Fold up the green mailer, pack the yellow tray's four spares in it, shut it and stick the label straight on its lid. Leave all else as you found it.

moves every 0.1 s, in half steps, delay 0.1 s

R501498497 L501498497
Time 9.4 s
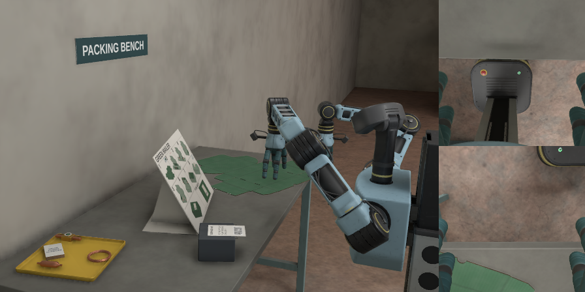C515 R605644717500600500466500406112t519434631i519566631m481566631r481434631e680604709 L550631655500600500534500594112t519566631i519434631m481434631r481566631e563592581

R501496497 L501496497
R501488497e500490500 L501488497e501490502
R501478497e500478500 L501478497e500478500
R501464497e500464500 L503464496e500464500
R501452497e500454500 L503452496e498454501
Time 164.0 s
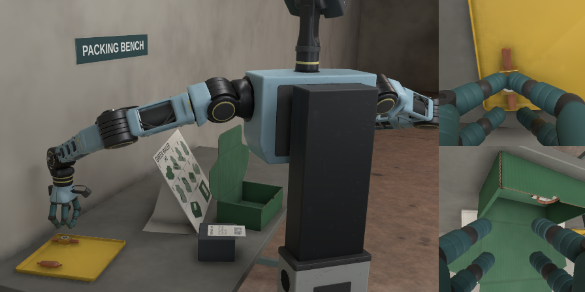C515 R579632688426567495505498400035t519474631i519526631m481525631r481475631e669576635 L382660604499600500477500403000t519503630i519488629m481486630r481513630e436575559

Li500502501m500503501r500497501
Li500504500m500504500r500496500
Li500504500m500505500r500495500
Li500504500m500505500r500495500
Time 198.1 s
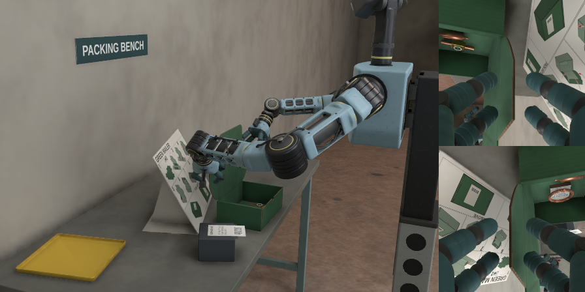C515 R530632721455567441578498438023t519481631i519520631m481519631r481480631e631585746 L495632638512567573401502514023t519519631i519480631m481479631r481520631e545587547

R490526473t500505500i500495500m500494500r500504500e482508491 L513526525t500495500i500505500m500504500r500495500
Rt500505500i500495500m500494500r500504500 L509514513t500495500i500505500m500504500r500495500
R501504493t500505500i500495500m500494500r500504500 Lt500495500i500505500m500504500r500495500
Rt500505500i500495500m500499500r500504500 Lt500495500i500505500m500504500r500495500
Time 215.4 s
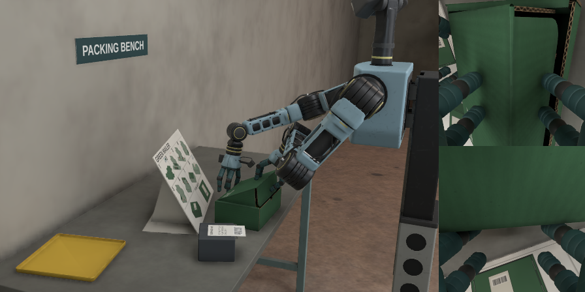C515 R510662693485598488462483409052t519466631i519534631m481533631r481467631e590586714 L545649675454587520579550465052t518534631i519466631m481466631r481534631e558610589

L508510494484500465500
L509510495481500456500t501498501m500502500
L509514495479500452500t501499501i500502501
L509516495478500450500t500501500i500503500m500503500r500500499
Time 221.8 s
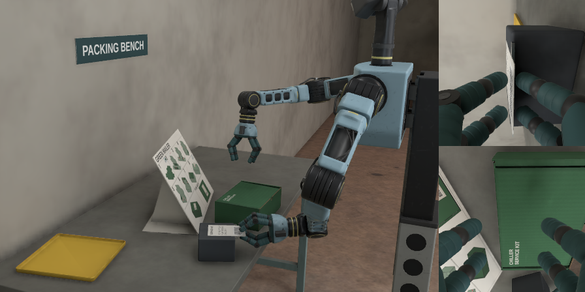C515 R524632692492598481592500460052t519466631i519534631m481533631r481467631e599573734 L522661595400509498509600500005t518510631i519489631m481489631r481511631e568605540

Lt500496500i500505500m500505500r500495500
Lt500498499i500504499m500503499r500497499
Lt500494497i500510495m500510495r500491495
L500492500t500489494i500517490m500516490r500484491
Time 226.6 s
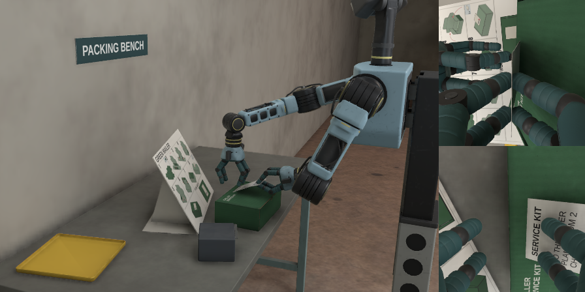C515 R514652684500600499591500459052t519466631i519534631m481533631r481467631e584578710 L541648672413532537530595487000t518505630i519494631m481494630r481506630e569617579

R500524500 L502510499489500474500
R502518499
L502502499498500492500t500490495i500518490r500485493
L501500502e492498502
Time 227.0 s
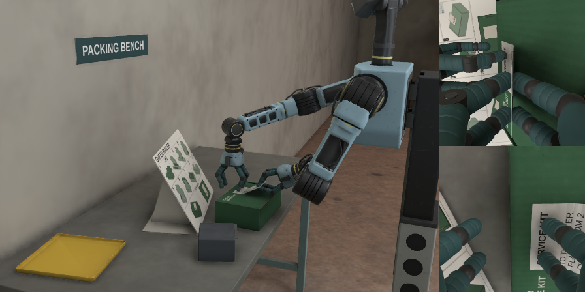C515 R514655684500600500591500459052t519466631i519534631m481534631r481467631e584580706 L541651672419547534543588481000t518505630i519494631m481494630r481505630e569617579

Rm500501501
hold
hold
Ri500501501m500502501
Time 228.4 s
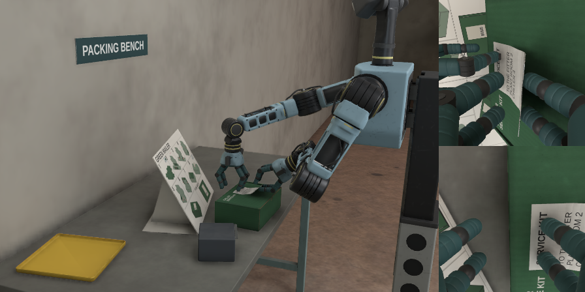C515 R514656684501600499591499459052t519466631i519534631m481533631r481467631e583580706 L540650673429564530559577475017t518518630i519485631m481485630r481517630e567616581

L493498504480502454500t500495499i500508498m500507498r500492498
Rm500504501 L495500503482502457500t500489497i500515495m500514495r500483495
L498498501486502465500t500486495i500518492m500517492r500479492
L502500499490500476500t500492497i500511494m500511495r500487495
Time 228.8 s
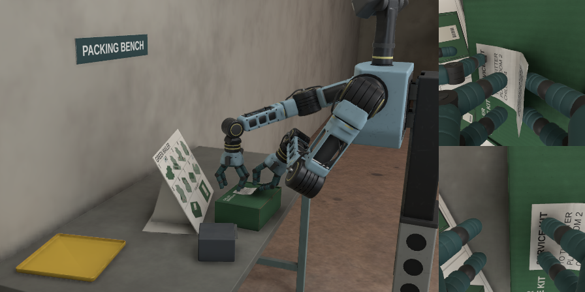C515 R514656684501600499591499459052t519466631i519534631m481533631r481467631e583580706 L539650673448582522576557468008t518515630i519491629m481491629r481513629e564614585

L505500497t500498500i500503499m500504499r500495499
L510500497t500500501i500500501m500501501r500499501
L513500495t500502502i500498502m500499502r500501502
Rm500504501 L517500493t500503501i500497501m500497501r500503501
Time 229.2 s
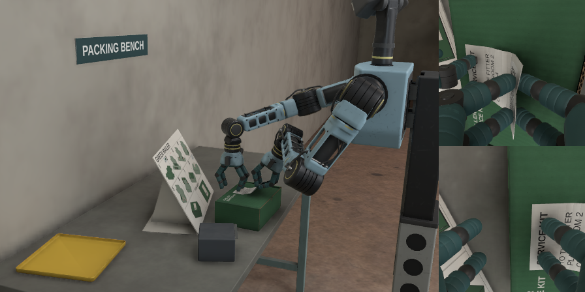C515 R514656684501600499591499459052t519466631i519534631m481534631r481467631e583580706 L539650673456588518581547465000t518510629i519496627m481495628r481508628e564614587

L519500492t500503501i500496501m500497501r500503501
L522498491i500496502m500497501r500503501
L527496488t500503501i500496502m500496502r500504501
L533496485
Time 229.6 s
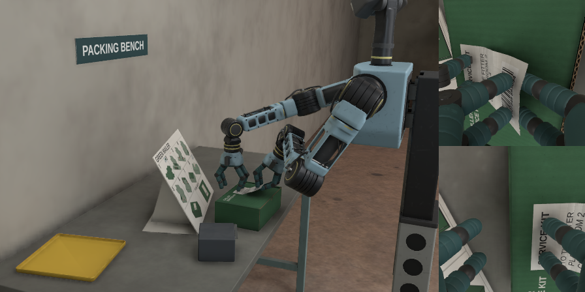C515 R513656684502600499591498460054t519466631i519536631m481536631r481467631e583580706 L541651672457588518581547465004t518512630i519492629m481492629r481510630e565615586

Ri500496500m500499501 L535496484i500497501m500497501
Ri500493500m500495501 L529496487
Ri500490500m500491501 Lr500503500
Ri500487500m500486500 Lm500499500
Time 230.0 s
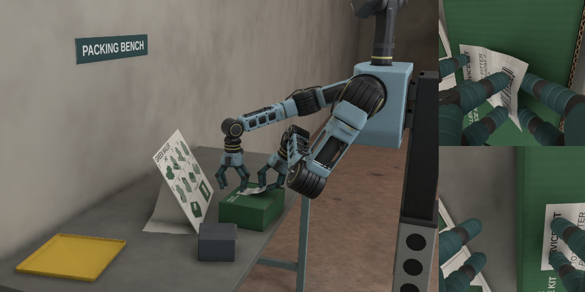C515 R514656683502600499591498460061t519466631i519543631m481546632r481467631e583580706 L545651670456588518581547465008t518513631i519489630m481489630r481511630e566616585

Ri500486500m500484500 Lt501502501i500495501m500496501r500506501
Ri500485499m500482499 Lt500502500r500508501
Ri500484499m500482499 Lt500501500r500509501
Ri500485499m500482499 L504498498499500498500i500498500m500498500r500509501
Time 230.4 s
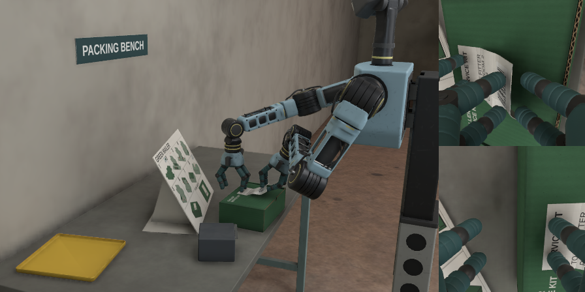C515 R514656683502600499591498459058t519466631i519539631m481542631r481467631e583580706 L546650670457588519581547465014t519516631i519486631m481486631r481511631e566616584

Ri500486499m500483499 L505498497501510493500r500508501
Rm500484499 L502500499501522486500r500501500
Ri500492500 L499500498502530478500r500498500
Ri500496500 L497500499502534474500
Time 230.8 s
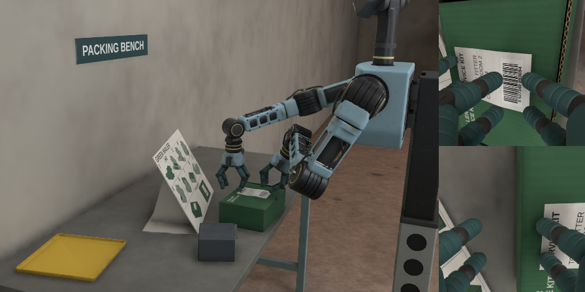C515 R515656683502600499591498460047t519466631i519529630m481534631r481467631e583580706 L547650669460589521581545462016t518516631i519484631m481484631r481519631e566616583

Ri500500501m500487499 L499498498502536474500r500498500
Ri500504501 L502498499504536473500
Ri500506501 L502498499504538473500
Ri500507501 L502498499504538473500
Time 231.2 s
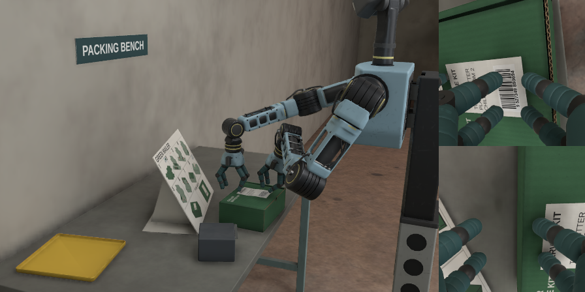C515 R514656683501600499592498460045t519466631i519526631m481533631r481467631e583580706 L548650669477593528577534447016t518516631i519484631m481484631r481517631e563614580

Ri500508501 L499498498502536474500
Ri500509501 L499496498502536474500
Ri500509501 L501498497501536472500
Ri500509500 L501498497501538472500
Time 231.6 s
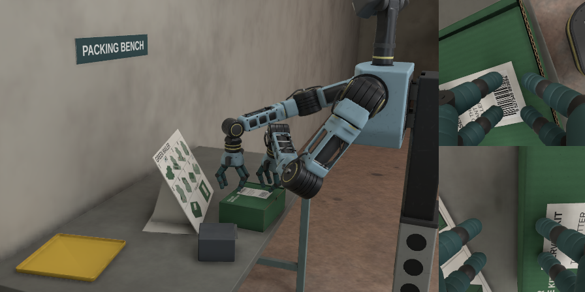C515 R514656683501600499592498460048t519466631i519530631m481533631r481467631e583580706 L548650669497595532569525432016t518516631i519484631m481484631r481516631e560613578

Ri500510501 L502498499502538474500
Rm500488500 L500498500503534476500
Ri500511501 L500498500503524480500
hold
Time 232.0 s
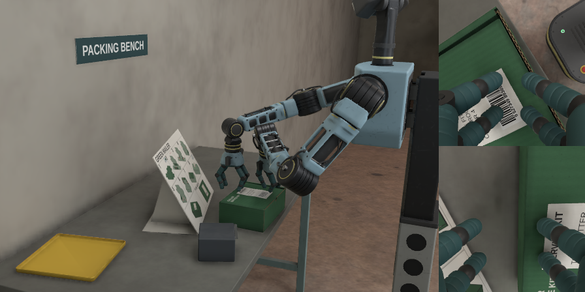C515 R514656683501600499592498460048t519466631i519530631m481534631r481467631e583580706 L549649669517593531557516419016t518516631i519484631m481484631r481516631e557611579

Ri500512500
hold
R502514504i500513500
hold
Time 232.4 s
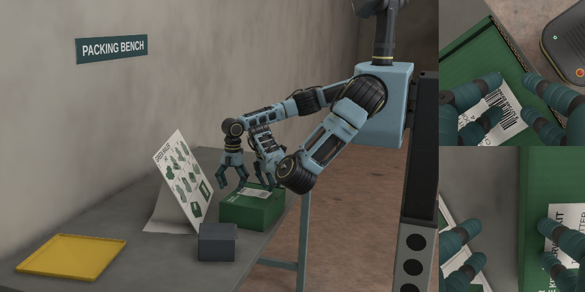C515 R514656683501600499592498460049t519466631i519531631m481534631r481467631e583580706 L549649669524592531553514416016t518516631i519484631m481484631r481516631e557610579

Ri500504500
Ri500495500
Ri500492500m500489499
Rm500490500 L496502502
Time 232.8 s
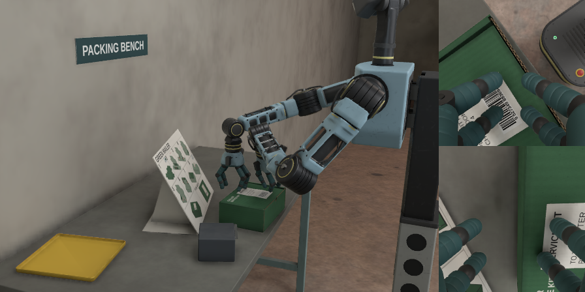C515 R514656683501600499592498460059t519466631i519541631m481533631r481467631e584580706 L549649669524592531553514416016t518516631i519484631m481484631r481516631e557610579

hold
Ri500497500
Ri500496500
Rm500491500
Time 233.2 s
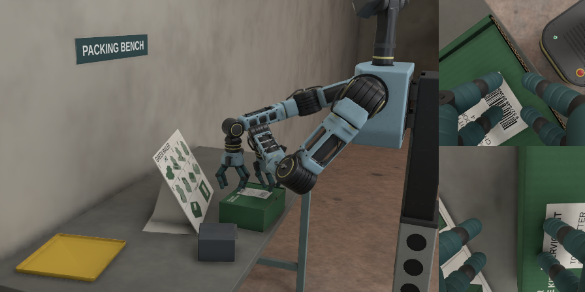C515 R514656683501600499591498460054t519466631i519536631m481533631r481467631e584580706 L549649669524592531553514416016t518516631i519484631m481484631r481516631e557610579

Ri500496500
hold
R497506504i500496500 L504492491
R497490504 L510478477e494496476
R520482494i500496500m500492500 L520462449
R560478473502498504500i500499500e526492570 L527452418
R585484460i500501500m500504500 L532446390
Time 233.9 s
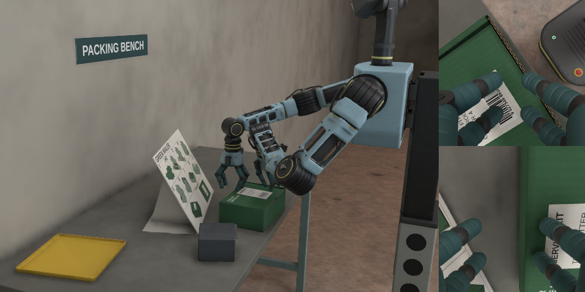C515 R514655684501600500591499459050t519466631i519532631m481527631r481467631e584580707 L550647666524592531553514417016t518516631i519484631m481484631r481516631e556610576

R579500465i500502500m500507500 L531444370
R554518478m500507500 L521450360498502501500
R526530489m500505500 L508458360
R510528497 L498470386
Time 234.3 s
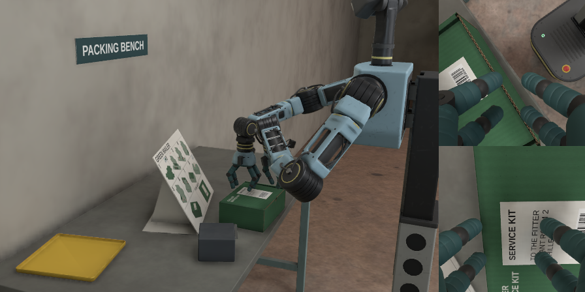C515 R525654678499600500592501460051t519466631i519533631m481531631r481467631e588580717 L554638648523592532553515417016t518516631i519484631m481484631r481516631e558608558

R504518498 L497482427
R506508499
R506492499501500497500t500501500
R524482490m500502500
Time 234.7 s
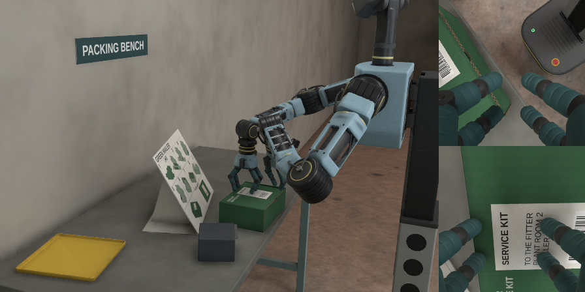C515 R526656678499600500592501460052t519465631i519533631m481532631r481465631e589581717 L554634633523592531553515416016t518516631i519484631m481484631r481516631e560602545

R556478477m500502500 L502500499
R572484469m500501500
R564502475
R542518485
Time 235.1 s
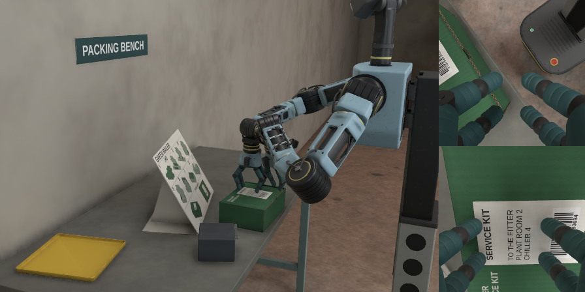C515 R532653675499600501592501460051t519466631i519534631m481534631r481466631e591580721 L553634633524592531553514416016t518516631i519484631m481484631r481516631e560602544

R519528492
R506526499
R504518498
R504508500
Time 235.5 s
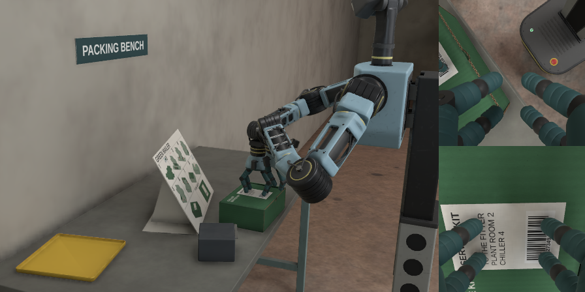C515 R536656673499600501592501460051t519466631i519534631m481534631r481467631e592582722 L554634633524592531553514416016t518516631i519484631m481484631r481516631e560602544

R504490500
R502464504495498498500r500500501
R500434509489500501500
R503408519482500505500e524464550
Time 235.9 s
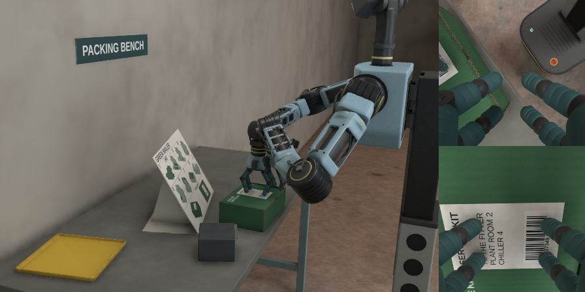C515 R536655673499600500592501460051t519466631i519534631m481534631r481466631e593582723 L553635633524592531553514416016t518516631i519484631m481484631r481516631e560602544

R507396535480500509500e535458563
R510394549476500510500e548458570
R508394559476500510500
R507412553480500509500
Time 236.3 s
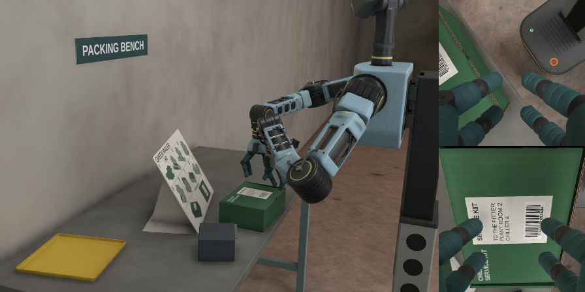C515 R537640677495599490592501460051t519466631i519534631m481534631r481466631e598576732 L554634633524592531553514416016t518516631i519484631m481484631r481516631e560602544

R507442535
hold
R503488505
hold
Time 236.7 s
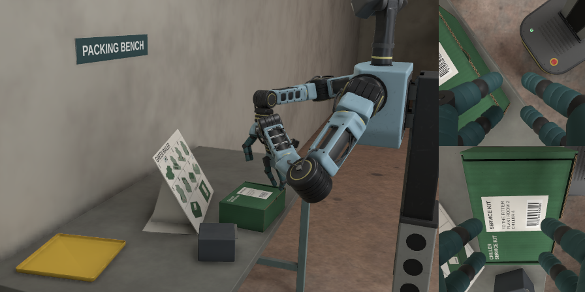C515 R538629684491598482592501460051t519466631i519534631m481534631r481466631e604572739 L554634633524592530553514416016t518516631i519484631m481484631r481516631e560602544

hold
hold
hold
hold
L504498498
